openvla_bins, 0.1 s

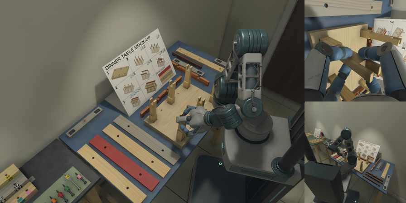R 136 88 1096, -52 13 84, 5 -98 19, 25, tips 0 -21 157, 21 0 157, 0 22 157, -22 0 157. Base. Camera 1881, 0 -65 -76

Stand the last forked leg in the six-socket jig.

128 130 129 128 128 128 16 128 128 128 128 128 128 128 128 128 128 128 128 128 128 128
